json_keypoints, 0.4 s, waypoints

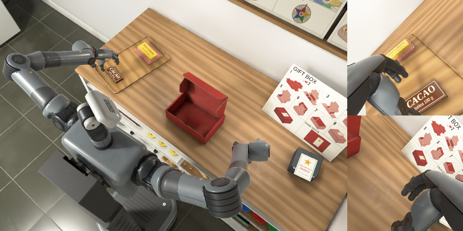R 440 -442 989, -17 0 -98, 98 -1 -17, 55, tips 17 11 124, 27 82 125, 6 83 124, -16 82 121. L 490 464 924, 0 0 -100, -96 29 0, 71, tips 17 -3 124, 28 -90 125, 6 -90 125, -16 -90 121. Base. Camera -131 -463 2245, 37 30 -88, 58 -81 -3
{"right": {"points": [460.8, -441.4, 1106.8, 403.0, -441.7, 995.2, 476.6, -442.2, 982.1], "thumb": [16.9, 11.0, 123.7], "index": [26.8, 81.9, 124.5], "middle": [5.6, 82.5, 124.1], "ring": [-15.8, 82.4, 120.7]}, "left": {"points": [489.5, 463.7, 1044.1, 446.4, 476.8, 924.0, 533.2, 450.9, 924.2], "thumb": [17.0, -3.0, 123.5], "index": [27.5, -89.9, 124.6], "middle": [5.6, -90.4, 124.7], "ring": [-16.5, -90.2, 121.2]}, "base": [0.0, 0.0, 0.000]}

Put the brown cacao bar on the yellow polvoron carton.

{"right": {"points": [460.1, -441.5, 1107.2, 402.2, -441.8, 995.6, 476.2, -442.3, 982.5], "thumb": [16.8, 10.7, 123.7], "index": [26.8, 81.7, 124.5], "middle": [5.6, 82.6, 124.1], "ring": [-16.0, 82.0, 120.6]}, "left": {"points": [495.9, 461.7, 962.5, 452.6, 474.5, 842.5, 539.6, 449.3, 842.6], "thumb": [17.1, -3.2, 123.5], "index": [27.8, -89.7, 124.6], "middle": [5.6, -90.0, 124.7], "ring": [-16.8, -90.3, 121.2]}, "base": [0.0, 0.0, 0.001]}
